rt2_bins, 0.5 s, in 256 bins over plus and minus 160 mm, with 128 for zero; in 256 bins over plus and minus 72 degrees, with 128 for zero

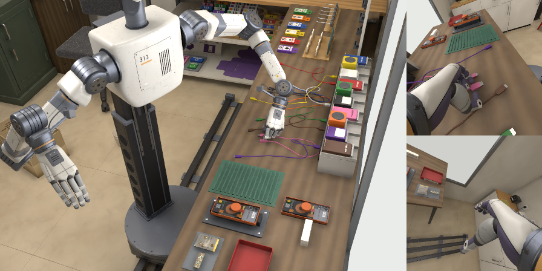R 360 -479 371, 0 0 -100, 100 0 0, 96, tips 15 -12 123, 21 106 124, 4 106 125, -13 107 122, -28 104 102. L 324 364 1, -26 -23 -94, -65 76 0, 12, tips 17 -28 106, 17 -67 108, 6 -43 74, -10 -40 66, -21 -39 60. Base. Camera 1218 -695 1237, -58 47 -66, 67 74 -6

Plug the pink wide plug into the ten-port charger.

0 128 128 128 128 128 128 0 128 128 128 128 128 128 128 128 128 128 128 128 128 128 128 124 133 125 128 128 128 222 128 128 128 128 128 128 128 128 128 128 128 128 128 128 128 128 128 128
